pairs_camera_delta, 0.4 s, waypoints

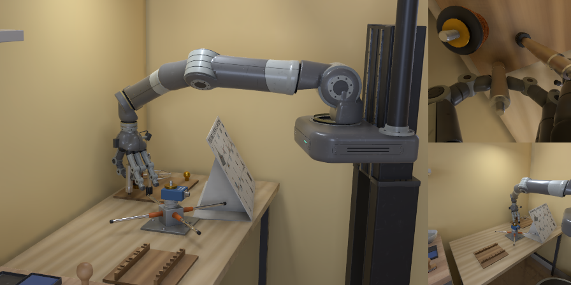R -299 126 2052, -2 97 22, 73 17 -66, 18, tips 0 -23 157, 30 105 172, 0 18 160, -30 105 172. Base. Camera 656, 2 -97 -22

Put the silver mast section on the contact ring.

position x=+11 y=-61 z=-31 rotation rx=+0.3 ry=-23.5 rz=-5.4 grip=-14 thumb thumb_x=+0 thumb_y=+17 thumb_z=-9 index index_x=+0 index_y=-8 index_z=+4 middle middle_x=+0 middle_y=-28 middle_z=-18 ring ring_x=+0 ring_y=+4 ring_z=-3 | base forward=+0 left=+0 turn_left=+0.0
